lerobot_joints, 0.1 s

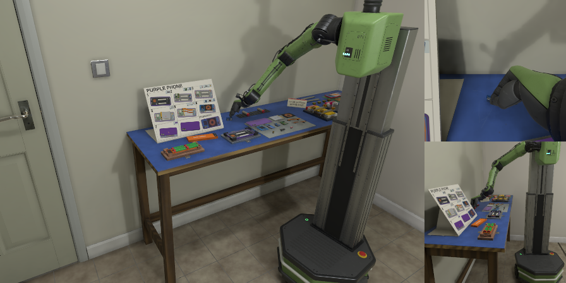R joints -41 55 76 -54 162, 153 -684 44, 34 -32 -89, -54 -84 10, 0, tips 15 42 124, 16 53 126, 6 43 69, -10 41 61. Torso joints 860. Base. Camera 1358 634 722, -56 -70 -44, -78 62 1
{"j1.pos": -41.1, "j2.pos": 55.3, "j3.pos": 76.4, "j4.pos": -53.7, "j5.pos": 162.2, "grip.pos": 0, "thumb_x.pos": 14.7, "thumb_y.pos": 41.7, "thumb_z.pos": 124.2, "index_x.pos": 16.3, "index_y.pos": 53.1, "index_z.pos": 126.0, "middle_x.pos": 5.9, "middle_y.pos": 43.3, "middle_z.pos": 68.6, "ring_x.pos": -9.8, "ring_y.pos": 41.4, "ring_z.pos": 60.8, "t1.pos": 860.3, "forward.pos": 0.0, "left.pos": 0.0, "turn_left.pos": 0.0}

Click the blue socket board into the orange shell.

{"j1.pos": -37.8, "j2.pos": 53.0, "j3.pos": 73.0, "j4.pos": -51.9, "j5.pos": 159.3, "grip.pos": 0, "thumb_x.pos": 15.2, "thumb_y.pos": 46.3, "thumb_z.pos": 122.5, "index_x.pos": 17.3, "index_y.pos": 50.2, "index_z.pos": 124.0, "middle_x.pos": 5.9, "middle_y.pos": 43.3, "middle_z.pos": 69.2, "ring_x.pos": -9.8, "ring_y.pos": 40.7, "ring_z.pos": 61.3, "t1.pos": 860.3, "forward.pos": 0.1, "left.pos": 0.0, "turn_left.pos": 0.0}
